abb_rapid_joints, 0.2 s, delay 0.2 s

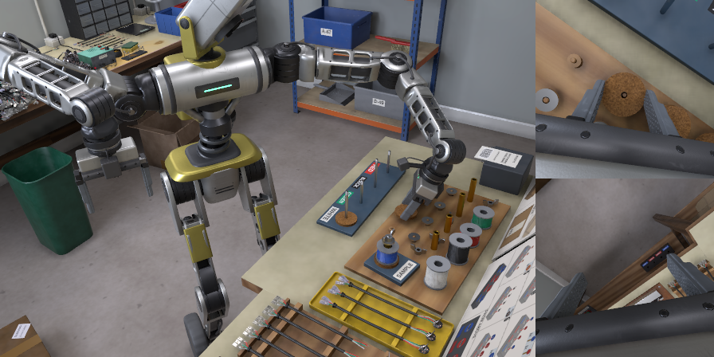R joints -13 127 21 118 -55 77 -145, 352 -305 291, 0 0 -100, 0 100 0, 110. L joints 81 64 -106 72 -66 80 -128, 403 400 36, -26 -31 -91, -76 64 0, 54. Torso joints 421. Base. Camera 1229 -304 868, -77 29 -56, 39 92 -7
T_ROB_R: MoveAbsJ [-13.2,127.3,20.9,117.6,-55.5,77.4,-144.9], vmax, fine, tool0;
T_ROB_R: g_MoveTo 110.0;
T_ROB_L: MoveAbsJ [80.6,64.0,-105.9,72.3,-66.1,79.6,-128.2], vmax, fine, tool0;
T_ROB_L: g_MoveTo 54.0;
Set_torso [420.5];
Set_base [0.0,0.0,0.0];

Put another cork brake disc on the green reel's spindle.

T_ROB_L: MoveAbsJ [81.7,64.7,-105.5,73.3,-66.4,80.7,-127.5], vmax, fine, tool0;
T_ROB_L: g_MoveTo 43.8;
Set_base [0.1,0.0,0.0];
